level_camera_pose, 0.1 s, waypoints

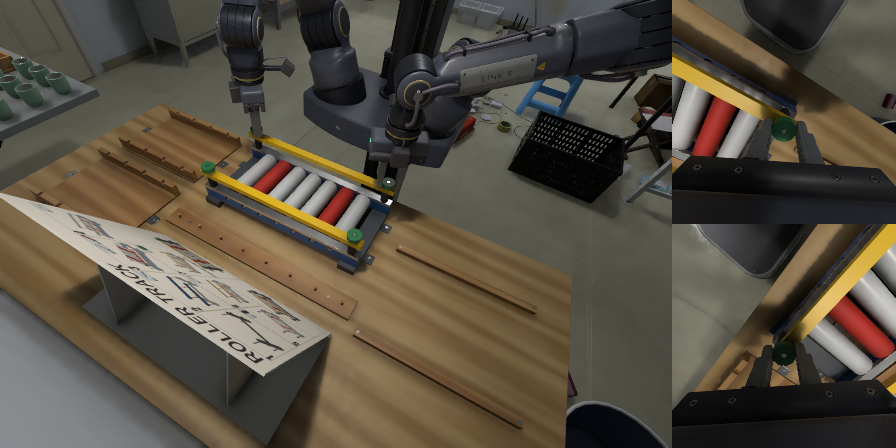R -167 461 673, 0 100 0, 28 0 -96, 27. L 148 462 501, 0 100 0, 100 0 -5, 29. Camera 1372, 5 77 63, 100 -7 0
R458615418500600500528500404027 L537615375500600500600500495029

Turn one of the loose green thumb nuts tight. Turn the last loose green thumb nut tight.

R458615418500600499528500404000 L537615375500600500599500489000
